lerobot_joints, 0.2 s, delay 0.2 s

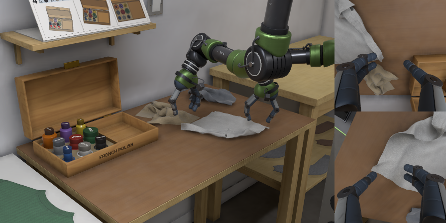R joints -30 -5 85 -10 -110 -17, 351 -84 864, 12 9 -99, 68 72 15, 59, tips 0 -39 145, 12 37 146, -12 38 146. L joints -14 0 90 -39 -92 -80, 475 194 932, 8 -3 -100, 8 100 -2, 59, tips 0 39 146, 12 -38 147, -12 -38 147. Torso joints 826. Base. Camera -589 1169 1527, 71 -59 -39, -64 -77 1
{"right_j1.pos": -30.0, "right_j2.pos": -4.9, "right_j3.pos": 85.2, "right_j4.pos": -10.4, "right_j5.pos": -110.1, "right_j6.pos": -17.1, "right_grip.pos": 47, "right_thumb_x.pos": 0.0, "right_thumb_y.pos": -38.6, "right_thumb_z.pos": 145.5, "right_index_x.pos": 11.5, "right_index_y.pos": 37.5, "right_index_z.pos": 146.5, "right_middle_x.pos": -11.5, "right_middle_y.pos": 37.5, "right_middle_z.pos": 146.5, "left_j1.pos": -13.8, "left_j2.pos": -0.1, "left_j3.pos": 90.3, "left_j4.pos": -38.8, "left_j5.pos": -92.1, "left_j6.pos": -80.1, "left_grip.pos": 47, "left_thumb_x.pos": 0.0, "left_thumb_y.pos": 38.5, "left_thumb_z.pos": 145.9, "left_index_x.pos": 11.5, "left_index_y.pos": -37.6, "left_index_z.pos": 146.6, "left_middle_x.pos": -11.5, "left_middle_y.pos": -38.0, "left_middle_z.pos": 146.9, "t1.pos": 826.2, "forward.pos": 0.0, "left.pos": 0.0, "turn_left.pos": 0.0}

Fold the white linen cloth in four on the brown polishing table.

{"right_j1.pos": -30.5, "right_j2.pos": -1.7, "right_j3.pos": 78.9, "right_j4.pos": -11.7, "right_j5.pos": -110.0, "right_j6.pos": -18.6, "right_grip.pos": 47, "right_thumb_x.pos": 0.0, "right_thumb_y.pos": -38.9, "right_thumb_z.pos": 145.5, "right_index_x.pos": 11.5, "right_index_y.pos": 36.9, "right_index_z.pos": 146.5, "right_middle_x.pos": -11.5, "right_middle_y.pos": 37.0, "right_middle_z.pos": 146.5, "left_j1.pos": -13.7, "left_j2.pos": 0.0, "left_j3.pos": 90.2, "left_j4.pos": -38.8, "left_j5.pos": -92.1, "left_j6.pos": -80.1, "left_grip.pos": 47, "left_thumb_x.pos": 0.0, "left_thumb_y.pos": 38.8, "left_thumb_z.pos": 145.9, "left_index_x.pos": 11.5, "left_index_y.pos": -38.4, "left_index_z.pos": 146.7, "left_middle_x.pos": -11.5, "left_middle_y.pos": -38.4, "left_middle_z.pos": 146.9, "t1.pos": 826.1, "forward.pos": 0.0, "left.pos": 0.2, "turn_left.pos": 0.0}
